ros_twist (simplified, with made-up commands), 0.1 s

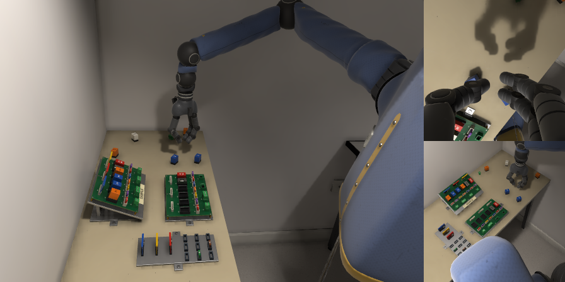R 780 -392 96, 1 1 -100, -59 -81 -1, 14, tips 0 -19 176, 15 18 178, -15 17 178. Base. Camera 312 746 748, 25 -84 -47, -94 -32 7

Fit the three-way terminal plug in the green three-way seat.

twist: {linear: {x: 0.079, y: -0.097, z: -0.004}, angular: {x: 0.01, y: 0.00, z: 1.36}}
gripper: {position: 0.014}
thumb: {thumb_x: 0.000, thumb_y: 0.000, thumb_z: 0.000}
index: {index_x: 0.000, index_y: 0.000, index_z: 0.000}
middle: {middle_x: 0.000, middle_y: 0.000, middle_z: 0.000}
cmd_vel: {linear: {x: 0.000, y: 0.000}, angular: {z: 0.00}}
